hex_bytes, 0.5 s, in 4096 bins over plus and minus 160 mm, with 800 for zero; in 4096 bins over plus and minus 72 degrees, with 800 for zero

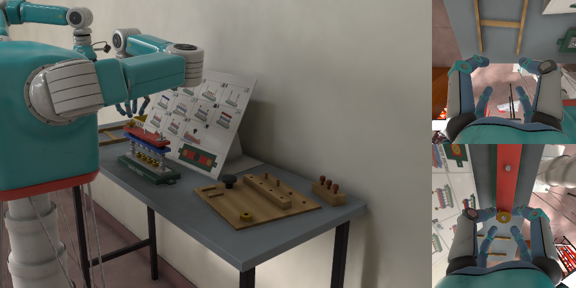R -257 341 1315, 0 100 -1, -100 0 5, 37, tips 0 -25 123, 26 0 123, 0 25 123, -25 0 123. L -448 288 1523, 0 100 0, 99 0 -12, 67, tips 0 40 123, 40 0 123, 0 -40 123, -41 0 123. Base. Camera 506, 0 32 95, 100 1 0

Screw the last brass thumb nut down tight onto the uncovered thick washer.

C2144C7C98077F15E9AD5800800800800800800800800800800800800800800800800800800780800800800800800800800800800800800800800800800
